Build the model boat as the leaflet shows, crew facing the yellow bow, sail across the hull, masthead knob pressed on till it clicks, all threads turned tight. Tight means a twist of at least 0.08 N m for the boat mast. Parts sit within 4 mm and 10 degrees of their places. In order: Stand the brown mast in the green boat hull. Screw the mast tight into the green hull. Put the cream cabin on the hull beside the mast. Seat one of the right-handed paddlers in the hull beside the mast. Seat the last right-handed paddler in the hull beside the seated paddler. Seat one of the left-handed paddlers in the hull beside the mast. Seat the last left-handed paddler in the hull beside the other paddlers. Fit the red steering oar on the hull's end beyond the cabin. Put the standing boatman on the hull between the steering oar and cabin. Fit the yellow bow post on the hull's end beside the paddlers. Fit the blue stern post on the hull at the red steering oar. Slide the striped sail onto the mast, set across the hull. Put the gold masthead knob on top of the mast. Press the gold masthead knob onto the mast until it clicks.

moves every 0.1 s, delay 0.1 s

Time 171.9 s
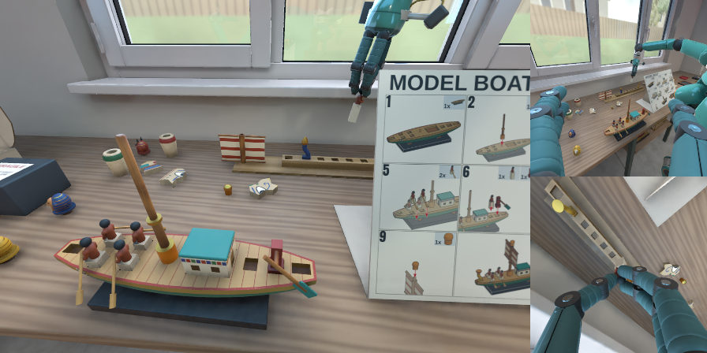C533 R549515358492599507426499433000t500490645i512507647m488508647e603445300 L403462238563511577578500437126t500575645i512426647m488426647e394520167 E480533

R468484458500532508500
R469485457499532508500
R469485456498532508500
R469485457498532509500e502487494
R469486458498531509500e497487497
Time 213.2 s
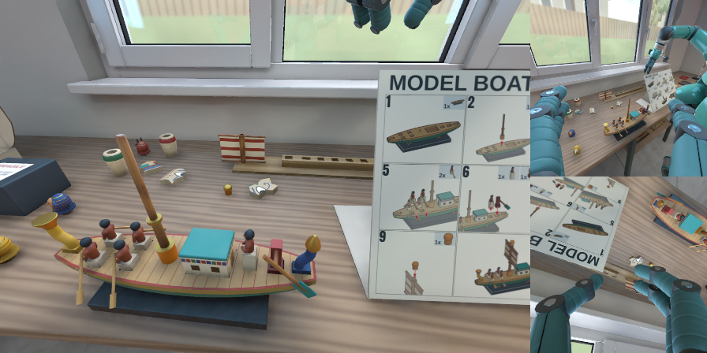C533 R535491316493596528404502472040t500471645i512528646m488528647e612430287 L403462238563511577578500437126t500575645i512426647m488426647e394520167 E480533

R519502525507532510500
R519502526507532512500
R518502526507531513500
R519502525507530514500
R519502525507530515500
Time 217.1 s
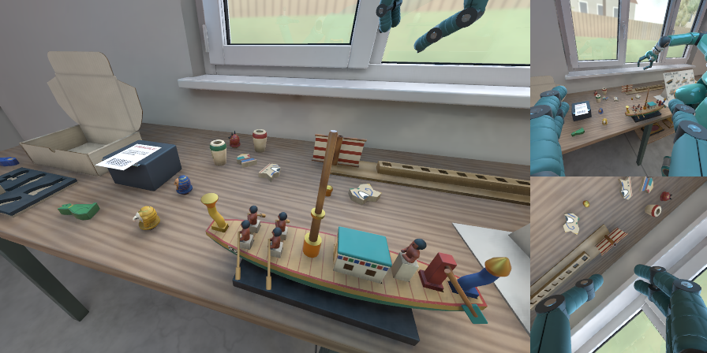C533 R554493342494582557436453561040t500471645i512528646m488528647e624437278 L403462238563511577578500437126t500575645i512426647m488426647e395520167 E480533

R499510507496505503500
R498521514492510506500
R498533522488516508500
R498542528485521509500
R497546531484524510500
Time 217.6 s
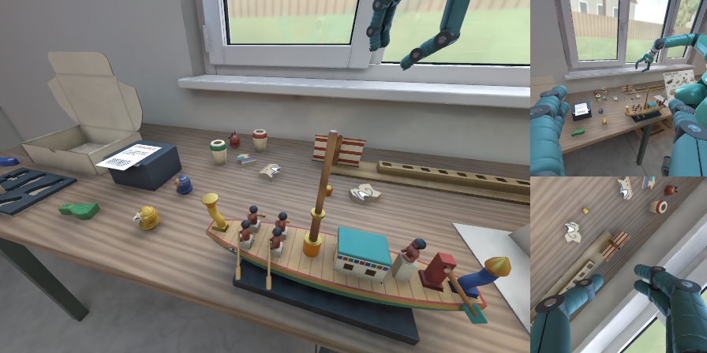C533 R553504349496589546453458578040t500471645i512528646m488528647e618440287 L403462238563511577578500437126t500575645i512426647m488426647e394520167 E480533

R497546531484525509500
R497545531484525507500e466519531
R497546531484525505500
R497544530485524503500
R498542529486523502500
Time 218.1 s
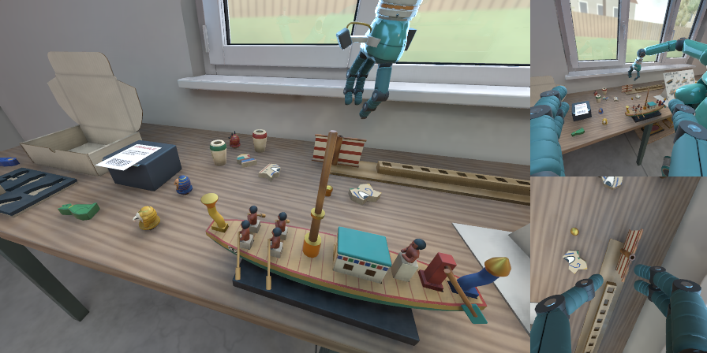C533 R552530365498599517500483599040t500471645i512528646m488528647e598453304 L403462238563511577578500437126t500575645i512426647m488426647e394520167 E480533

R499541525489521501500
R499543520491517500500
R500536513495511500500
R501523506
R502510502
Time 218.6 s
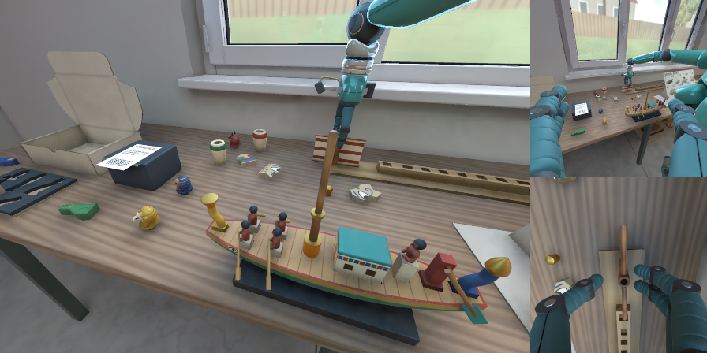C533 R551551375500600500530501595040t500471645i512528646m488528647e580470310 L403462238563511577578500437126t500575645i512426647m488426647e395520167 E480533

hold
hold
hold
hold
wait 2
R500500501
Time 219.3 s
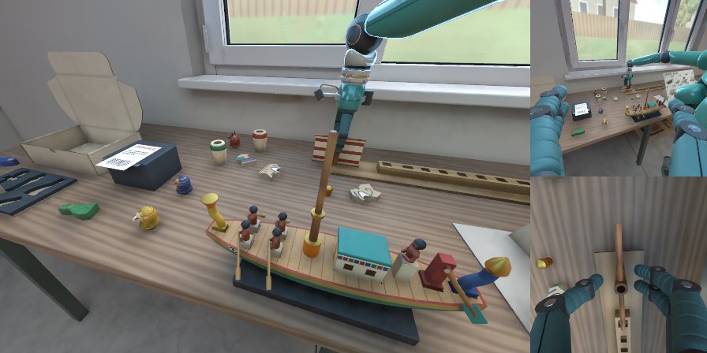C533 R551552375500600501530499595040t500471645i512528646m488528647e580470310 L403462238563511577578500437126t500575645i512426647m488426647e394520167 E480533

hold
R500500500499500500500
hold
R500503500t500505500i500495500m500494500
R500511501499500499500
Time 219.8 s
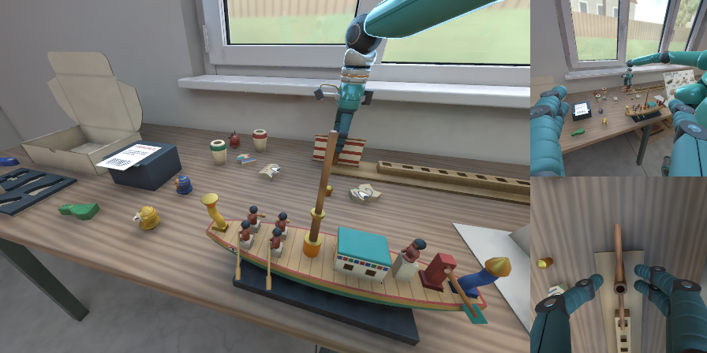C533 R551553375500600500530500595038t500472645i512527646m488527647e579471310 L403462238563511577578500437126t500575645i512426647m488426647e394520167 E480533

R501518501t500505500
R500519500t500501500i500499500m500499500
R500514500500500499500t500503499i500498499m500498499
R500507500t500500501i500501500m500499500
Rt500502500i500499500m500497500
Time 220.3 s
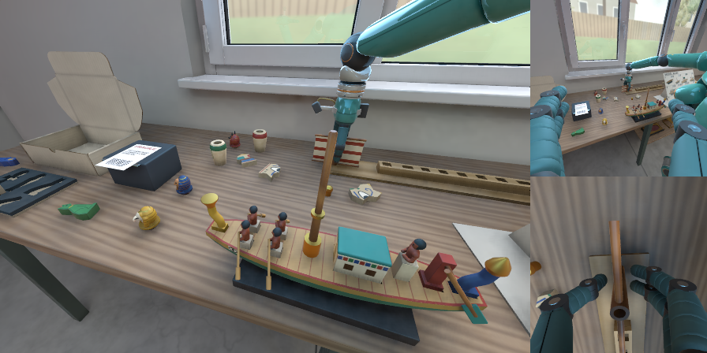C533 R551561375501600499530501595028t500477645i512523646m488522646e574477310 L403462238563511577578500437126t500575645i512426647m488426647e394520167 E480533

Ri500499500m500498500
Rt500501500i500500501m500499500
Ri500498500m500501500
hold
hold
R499500501501500501500i500499500
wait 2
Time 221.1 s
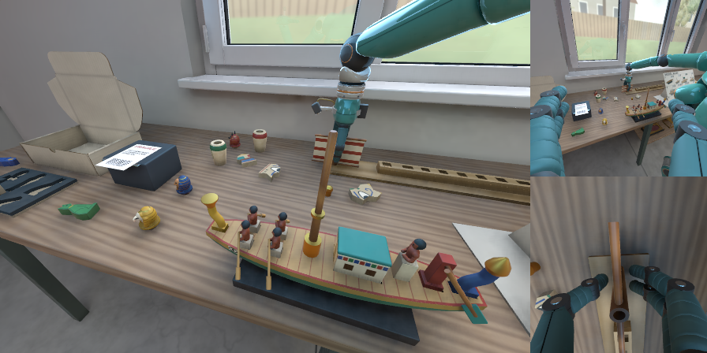C533 R551560376501600499530500595026t500478646i512521646m488521647e575476310 L403462238563511577578500437126t500575645i512426647m488426647e395520167 E480533

Rt500502500i500499500m500498500
Rt500505500i500496500m500495500
Rt500505500
Rt500505500i500496500m500495500
Rt500505500i500496500m500495500
Rt500505500i500496500m500495500
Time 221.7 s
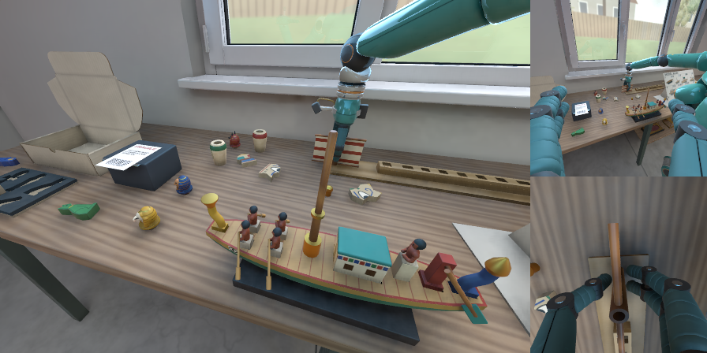C533 R551560376501600499530500595016t500484646i512517646m488516647e575476310 L403462238563511577578500437126t500575645i512426647m488426647e394520167 E480533

Rt500505500i500496500m500495500
Rt500501500i500496500m500495500
Ri500496500m500495500
Ri500495500m500494499
Ri500495500m500494499
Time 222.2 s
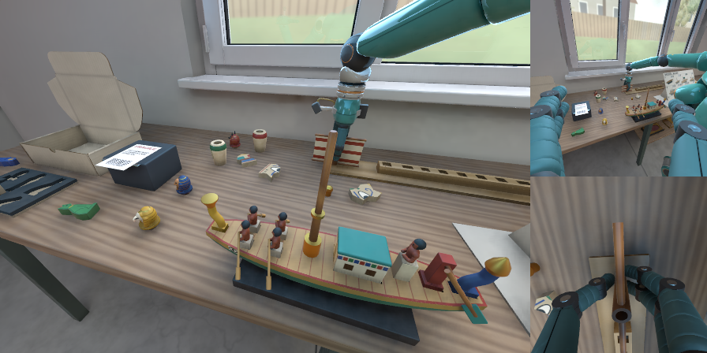C533 R551560376501600499530500595008t500486646i512512647m488510647e575476310 L403462238563511577578500437126t500575645i512426647m488426647e394520167 E480533

Ri500498500
Rt500506498i500499499m500498499
Rt500509496i500497498m500496498
hold
Rt500508497i500495498m500495498
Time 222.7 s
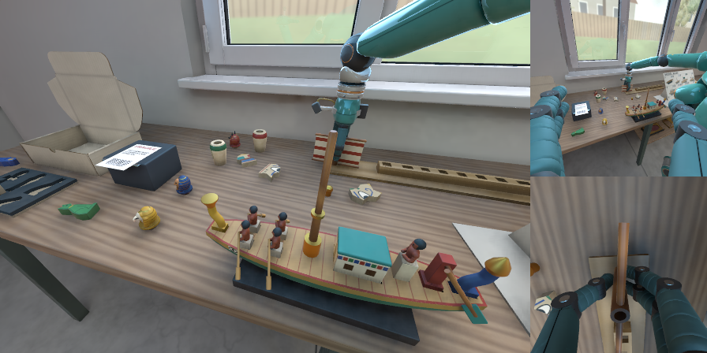C533 R551560376501600499530500595005t500487645i512510647m488508647e575476310 L403462238563511577578500437126t500575645i512426647m488426647e394520167 E480533

Rt500507498
R500499500
R500497500
R500494500e501492501
R500493500
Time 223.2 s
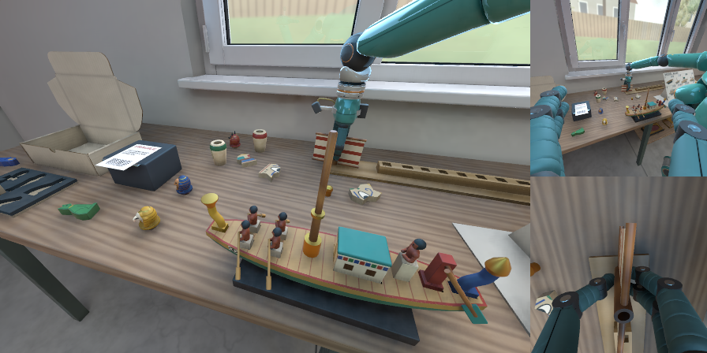C533 R551560376501600499530500595005t500488646i512510647m488508647e575475310 L403462238563511577578500437126t500575645i512426647m488426647e394520167 E480533

R500492500
R500493500
R500492500
R500492499
R500490500
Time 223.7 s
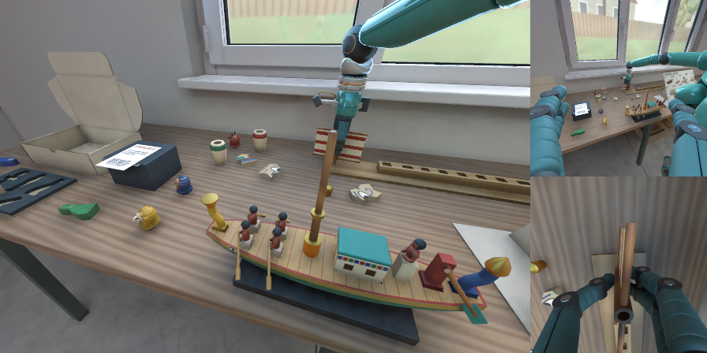C533 R551556376501600500530500595005t500488646i512510647m488508647e577472311 L403462238563511577578500437126t500575645i512426647m488426647e394520167 E480533

R500487500
R500479500
R500468500
R497457492501496500500
R493449481502490501500e529462492
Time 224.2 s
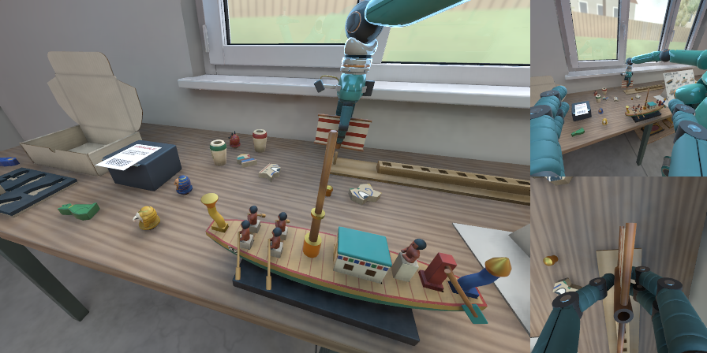C533 R551543375501600500529500596005t500488646i512510647m488508647e582463310 L403462238563511577578500437126t500575645i512426647m488426647e395520167 E480533

R489451470504484502500e536461486
R486460461505479503500e537468483
R483465456505476503500e534474481
R482464453506474503500e530476480
R481462452507474502500
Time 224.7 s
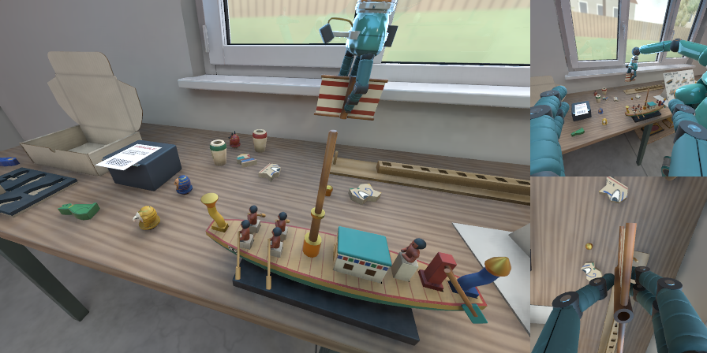C533 R543520357495600508494491599005t500488646i512510647m488508647e601445301 L403462238563511577578500437126t500575645i512426647m488426647e394520167 E480533

R480462451507474501500
R481463452508474500500
R481462452508474500500
R481462452508474500500
R481463452509474499500
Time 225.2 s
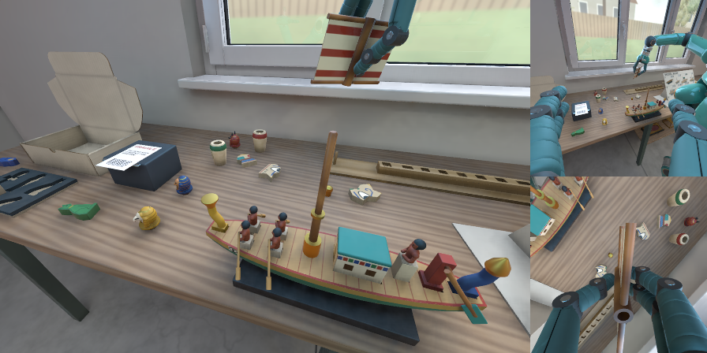C533 R533499331487597520449476583005t500488646i512510647m488508647e611436291 L403462238563511577578500437126t500575645i512426647m488426647e395521167 E480533

R481463451510474498500
R481463452510475498500
R481462452510475497500e495479494
R481462452510475496500e489476496
R484468459509479497500
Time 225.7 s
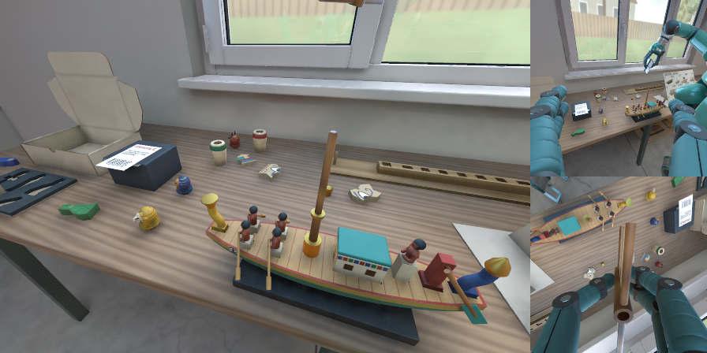C533 R523478305478593531416466543005t500488646i512510647m488508647e609426288 L403462238563511577578500437126t500575645i512426647m488426647e394520167 E480533

R489479472506486498500
R494488485503493498500
R497495495501497499500
hold
hold
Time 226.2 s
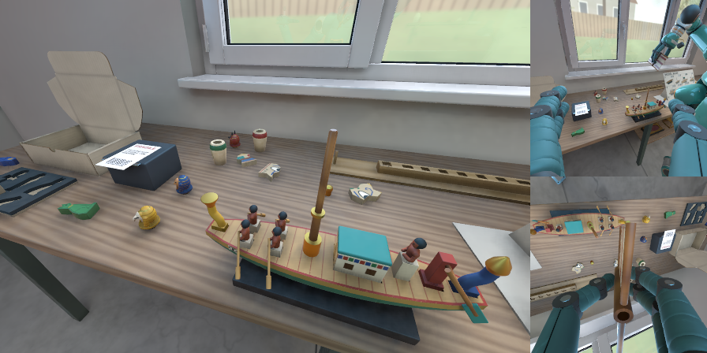C533 R518469294475591534409466524005t500488646i512510647m488508647e606421287 L403462238563511577578500437126t500575645i512426647m488426647e394520167 E480533

hold
R498512501495499497500
R496526503490497493500
R494541505485495488500
R493551505482494486500
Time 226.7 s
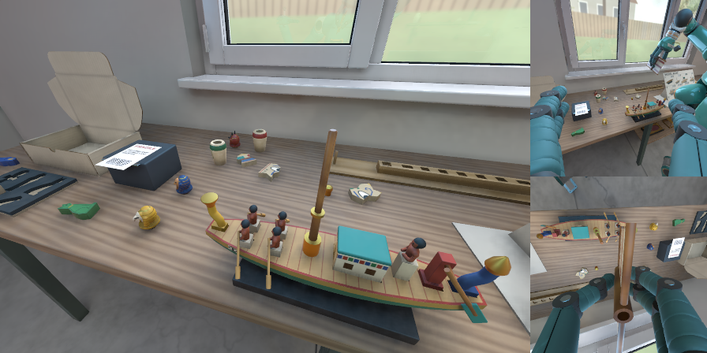C533 R517480295484597520405479524005t500488646i512510647m488508647e600425293 L403462238563511577578500437126t500575645i512426647m488426647e394520167 E480533

R493553504483495488500e473520524
R495548503488496492500e479519518
R498534501494498496500e488514511
R500520500
R500506499
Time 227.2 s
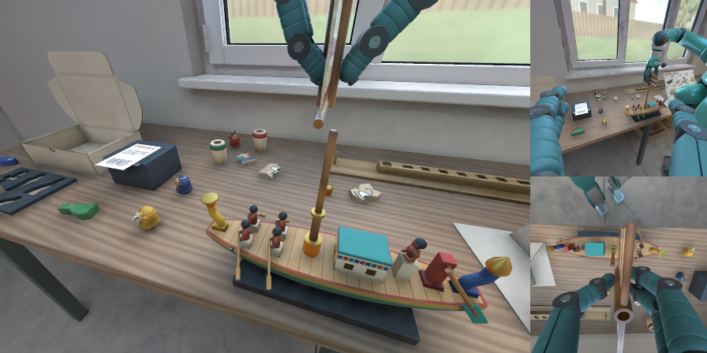C533 R515501295497600501402497520005t500488646i512510647m488508647e591434302 L403462238563511577578500437126t500575645i512426647m488426647e394520167 E480533

R500502499
hold
hold
R505501501
R509503500500500499500
R507505498
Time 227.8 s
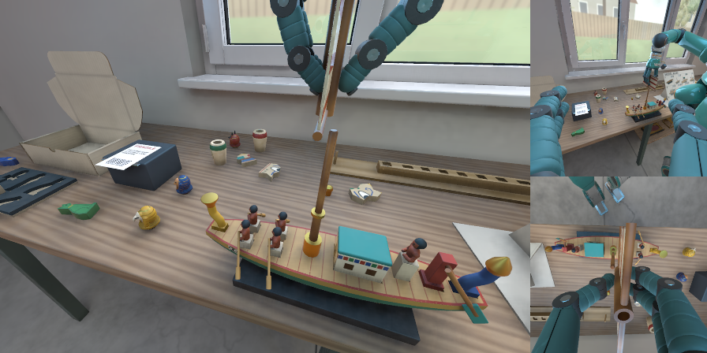C533 R516502295496600501402496520005t500488646i512510647m488508647e592434302 L403462238563511577578500437126t500575645i512426647m488426647e394520167 E480533

R503507498t500506498i500494498m500494498
R501506500
R500504501
R500504502
R501504502
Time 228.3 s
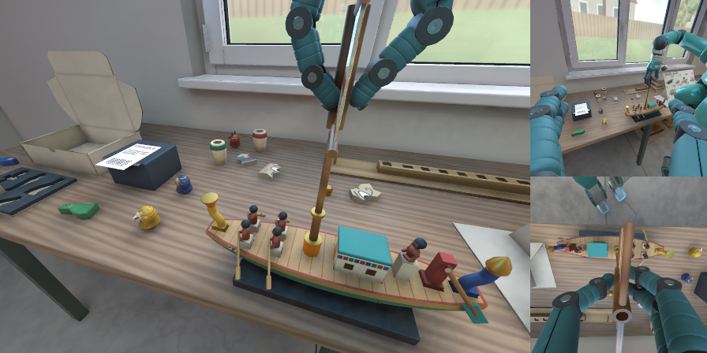C533 R518505295497600501402497520005t500487646i512510647m488508647e593436302 L403462238563511577578500437126t500575645i512426647m488426647e394520167 E480533

R500504501
R500504500
hold
hold
hold
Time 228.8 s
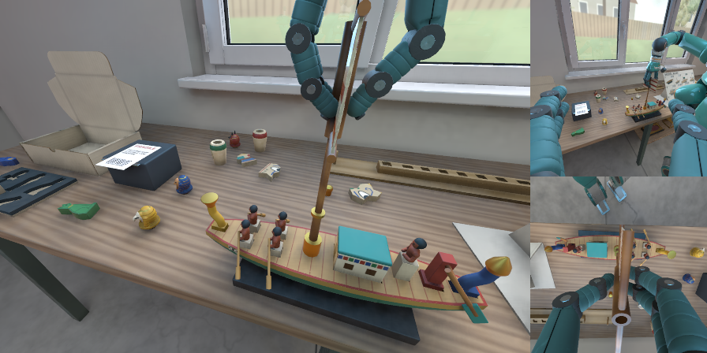C533 R518507295497600501402497520005t500487646i512510646m488508647e593436302 L403462238563511577578500437126t500575645i512426647m488426647e394520167 E480533

R500505500
R500511500
R500517500
R500521500
R500524501
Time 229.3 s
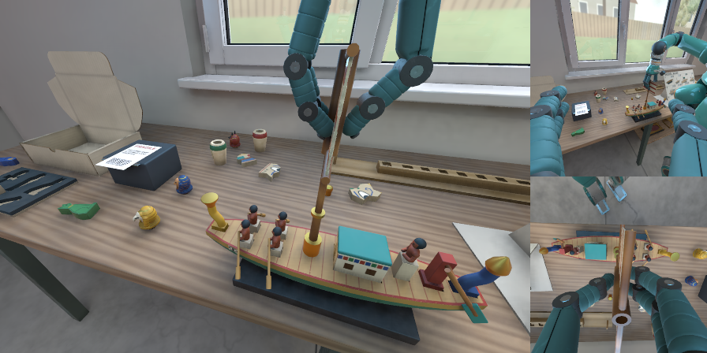C533 R518514295497600501402497520004t500487646i512510647m488507647e592440304 L403462238563511577578500437126t500575645i512426647m488426647e394520167 E480533

R500525501
R501524501
R501524501e497509503
R500522501500500500500
R500519501
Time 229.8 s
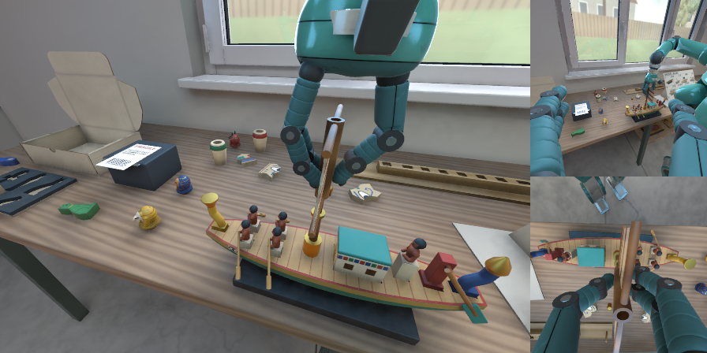C533 R518527295497600501402497520004t500487646i512510647m488507647e590446306 L403462238563511577578500437126t500575645i512426647m488426647e394520167 E480533

R501513501
R500507501t500504498i500495498m500498499
R500504501t500505498
R500503501i500494497m500497498
Rt500507497
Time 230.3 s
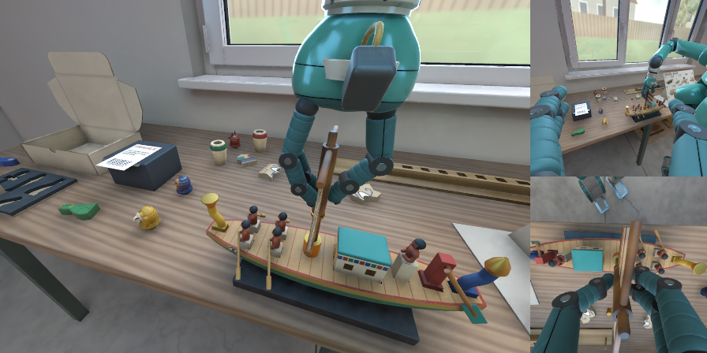C533 R518531295497600501402497520004t500487646i512510646m488507646e589449307 L403462238563511577578500437126t500575645i512426647m488426647e395520167 E480533

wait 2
Rt500505498i500496498m500498499
Rt500501500i500498500m500499500
Rt500499500i500501500m500501500
Rt500498500i500502500m500502500
Rt500497500i500503500m500504500
Rt500496500i500504500m500505500
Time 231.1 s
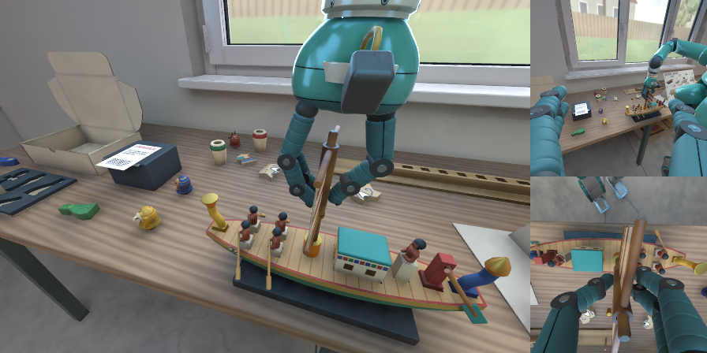C533 R518531295497600501402497520008t500485646i512513646m488508646e589449307 L403462238563511577578500437126t500575645i512426647m488426647e395520167 E480533

Rt500489500i500513500m500515500
Rt500490500m500515501
hold
hold
hold
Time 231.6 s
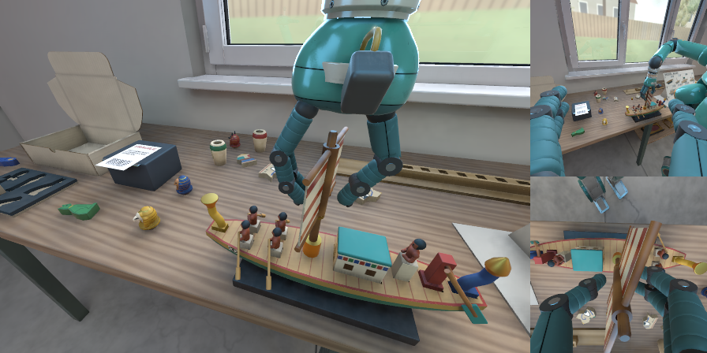C533 R518531295497600501402497520033t500474646i512525646m488524647e589449307 L403462238563511577578500437126t500575645i512426647m488426647e394520167 E480533

Rm500501500
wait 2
R500498500
R500486500
R501471500
R501454500
R500442500
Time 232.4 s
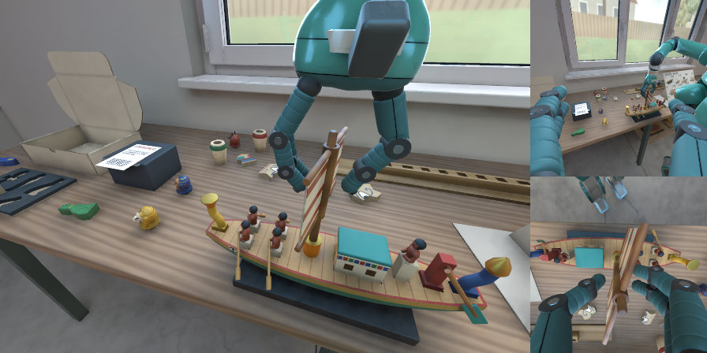C533 R518522295497600501402497520034t500474646i512525646m488525647e591442304 L403462238563511577578500437126t500575645i512426647m488426647e394520167 E480533

R502437502501498500500e509468486
R505441508503495500500e511472485
R515466523509488501500e521486484
R525495539516480501500
R530519547520477500500
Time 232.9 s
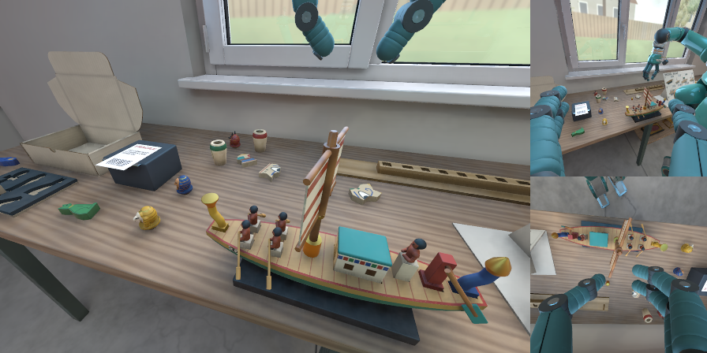C533 R522496303495599511400494506034t500474646i512525646m488525647e602433296 L403462238563511577578500437126t500575645i512426647m488426647e395520167 E480533

R530529547521477498500
R529534547521477496500
R528533544521478495500
R522525533516483496500
R513516520511490497500
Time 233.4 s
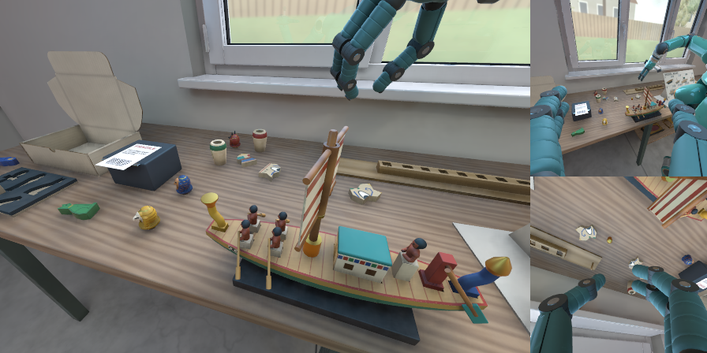C533 R538511328489590542407505464034t500474646i512525646m488525647e616442289 L403462238563511577578500437126t500575645i512426647m488426647e394520167 E480533

R506508510
R501503503502499500500
hold
hold
hold
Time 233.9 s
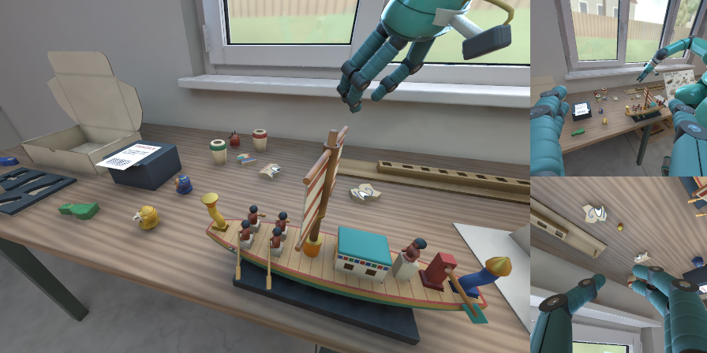C533 R540514332487587548409510459034t500474646i512525646m488525647e618443288 L403462238563511577578500437126t500575645i512426647m488426647e394520167 E480533

R500500500
R500504502499497498500
R499510504497491494500
R498519507494484490500
R498527511492478487500
R498532513491473486500e483506516
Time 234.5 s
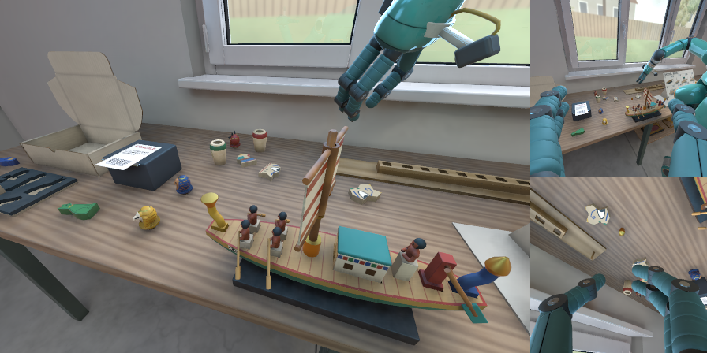C533 R540520334489591540419516443034t500474646i512525646m488525647e614445292 L403462238563511577578500437126t500575645i512426647m488426647e394520167 E480533

R498533513491471487500
R498532513490471488500
R498534512489470489500
R498533513490469491500
R498533513490469492500
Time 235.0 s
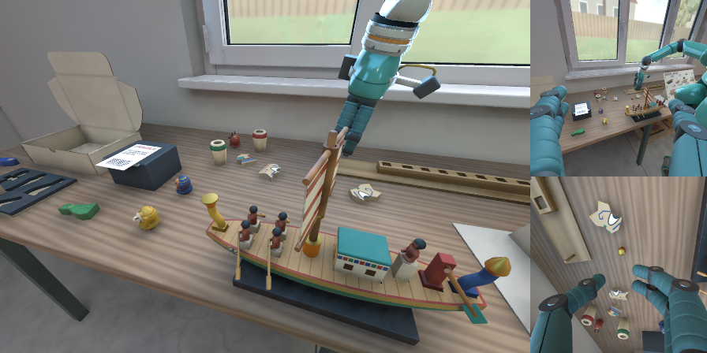C533 R539539341495598517465514407034t500474646i512525646m488525647e602452302 L403462238563511577578500437126t500575645i512426647m488426647e394520167 E480533

R498535511490472494500
R498538510491475496500
R499535507494482498500e480521509
R500525503497492499500
R500513501
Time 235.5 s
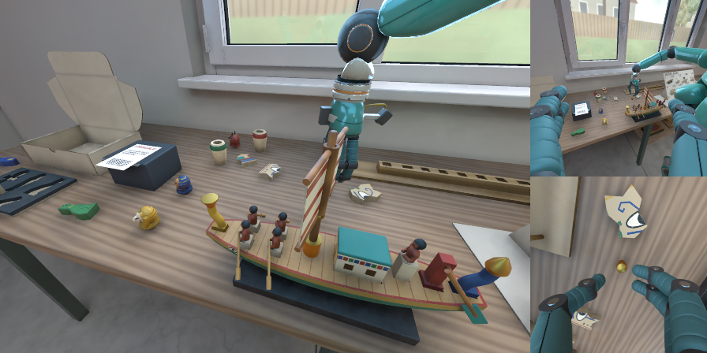C533 R538558345500600500508500400034t500474646i512525646m488525647e591464307 L403462238563511577578500437126t500575645i512426647m488426647e395520167 E480533

hold
R500501500
hold
hold
R499506498501499500500t500502499m500499499
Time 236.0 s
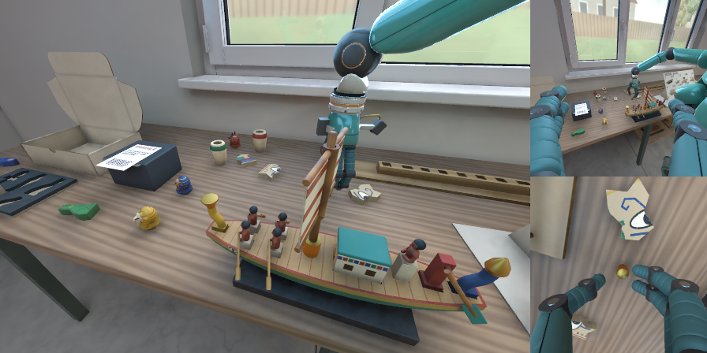C533 R538560345500600500508500400034t500474646i512525646m488525647e591465307 L403462238563511577578500437126t500575645i512426647m488426647e395521167 E480533

R499511497t500505499i500498500m500496499
R499512497t500502500m500497500
R499510499t500501500i500499500m500499500
Rt500504499i500497500m500497500
R500502500t500501500i500500501m500499500
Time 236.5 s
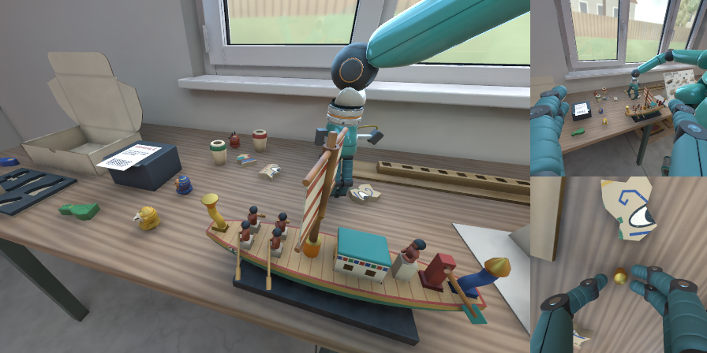C533 R538565344500600500509500400028t500478645i512524646m488522646e590467308 L403462238563511577578500437126t500575645i512426647m488426647e395521167 E480533

Rt500504499i500498500m500497499
Rt500498500i500499500m500501500
Rt500502501i500496500m500497501
Rt500503501i500496500m500497501
Ri500496500m500496500
Rt500505500i500495500m500494500
Rt500505500m500495500
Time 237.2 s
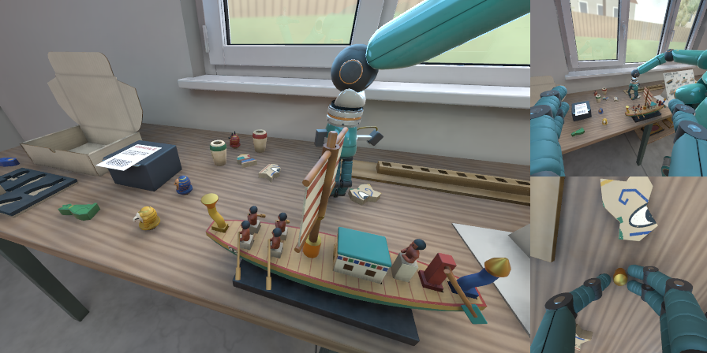C533 R538565344500600500509500400019t500482646i512519646m488518647e590467308 L403462238563511577578500437126t500575645i512426647m488426647e395521167 E480533

Rt500505500i500495500m500495500
Rt500505500i500495500m500495500
Rt500501500i500499500m500499500
Rt500504498i500497499m500497499
Rt500507497i500495498m500495498
Rt500507497
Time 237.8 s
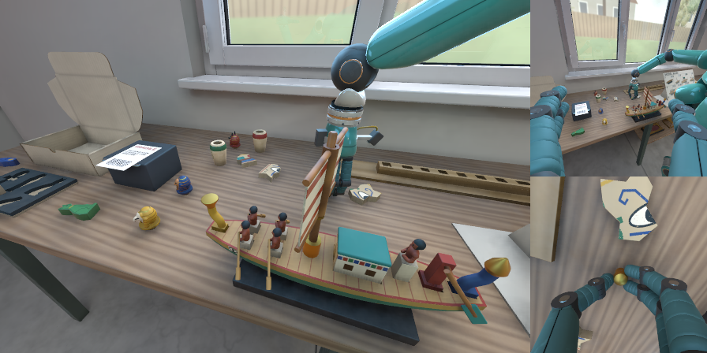C533 R538565344500600500509500400011t500486646i512515647m488513647e590467308 L403462238563511577578500437126t500575645i512426647m488426647e395521167 E480533

Rt500508497i500494498m500494498
R500498500
R500487500
R500473500
R500457499
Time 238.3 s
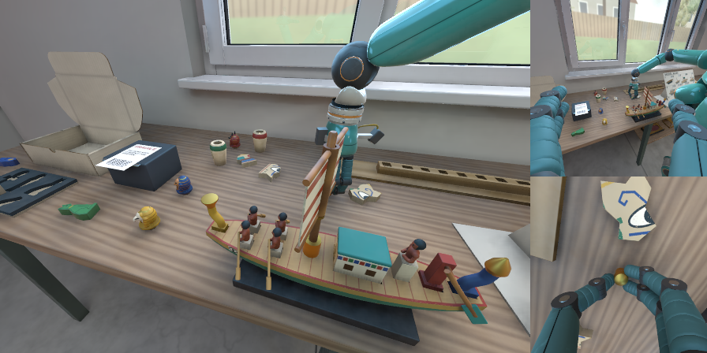C533 R538561344500600501509501400010t500487645i512515647m488513647e591464307 L403462238563511577578500437126t500575645i512426647m488426647e395521167 E480533

R499445497500501500500e511468495
R496441490502502501500e514465491
R493444481503504502500e517468488
R490446473505506504500e520471485
R488453466506508505500e519475485
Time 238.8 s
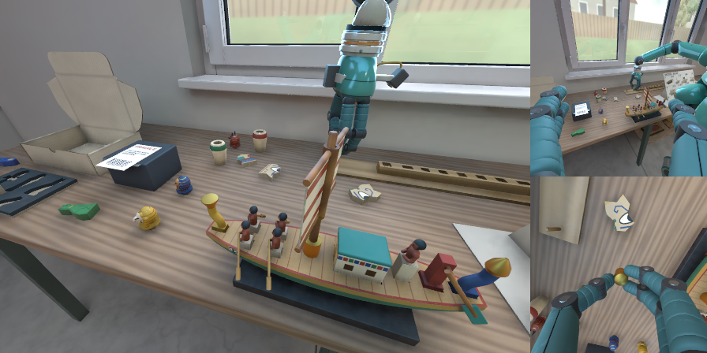C533 R536532339497600505504505400010t500487645i512515647m488513647e600447302 L403462238563511577578500437126t500575645i512426647m488426647e395521167 E480533

R486454463506509507500e517477484
R485456461506508507500e513479485
R485455461506508507500
R485456461506509507500
R485455461506509507500
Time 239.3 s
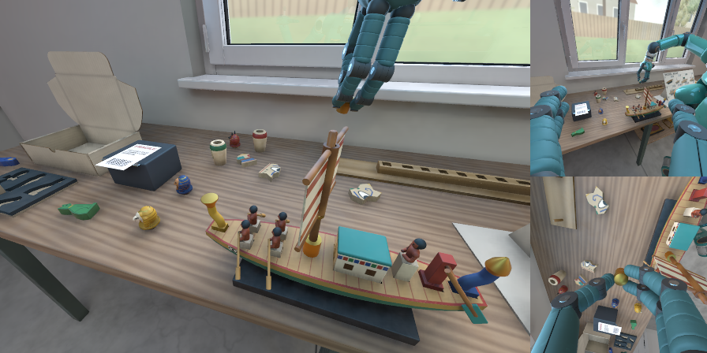C533 R527507318487597519487518402010t500487645i512515647m488513647e608435293 L403462238563511577578500437126t500575645i512426647m488426647e394520167 E480533

R485455461505508508500
R486457461505508508500
R486458463505508508500e494476491
R489468472504506506500
R493481483502503504500
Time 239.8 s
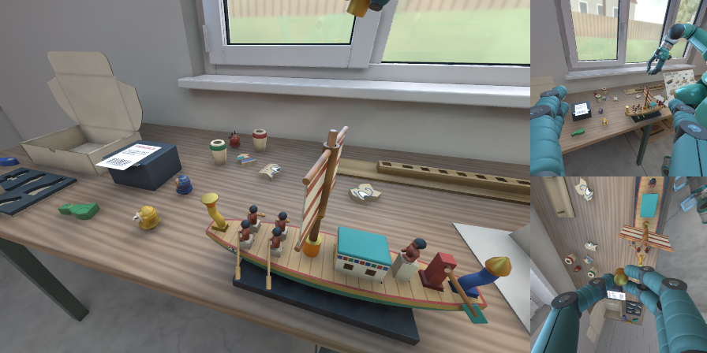C533 R519483298477591533469525408010t500487645i512515647m488513647e606424289 L403462238563511577578500437126t500575645i512426647m488426647e394520167 E480533

R497491492500501502500
hold
hold
hold
hold
hold
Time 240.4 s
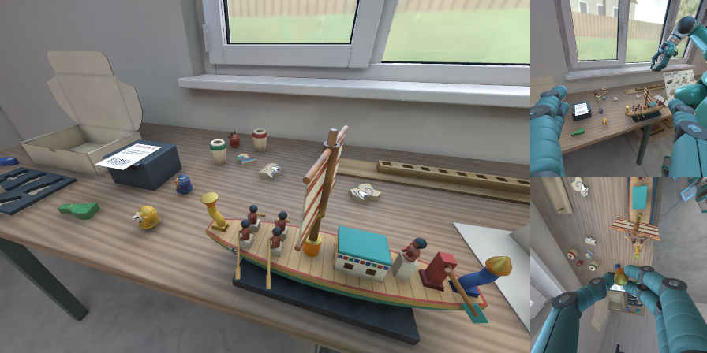C533 R518479295475591534467525409010t500487645i512515647m488513647e606423288 L403462238563511577578500437126t500575645i512426647m488426647e394520167 E480533

R499506501495500497500
R499514502489500494500
R498523503483500490500
R498529503479500488500
R499534503481499489500
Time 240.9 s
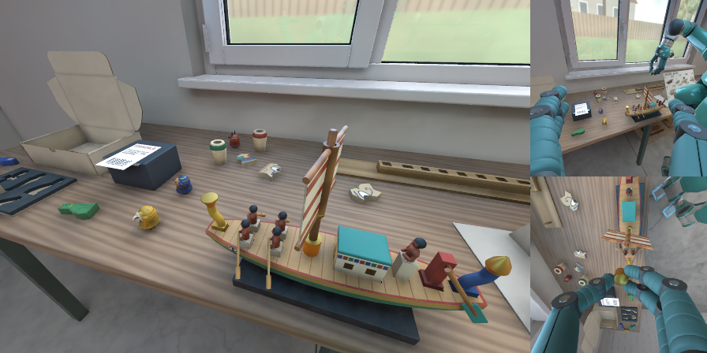C533 R518488295488599511469507405010t500487645i512515647m488513647e599426295 L403462238563511577578500437126t500575645i512426647m488426647e394520167 E480533

R500535502486499492500e483514515
R500528501493500495500
R500517500
R500508500500500500500
hold
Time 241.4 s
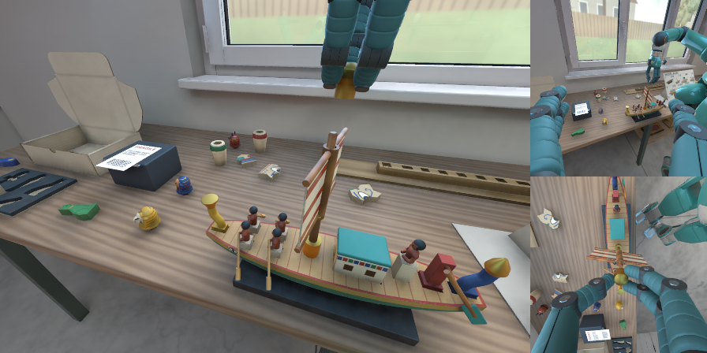C533 R518501296497600498470497405010t500487645i512515647m488513647e594432300 L403463238563511577578500437126t500575645i512426647m488426647e395521167 E480533

R500500500
hold
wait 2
R500505500
R500511499500500499500
R500514499
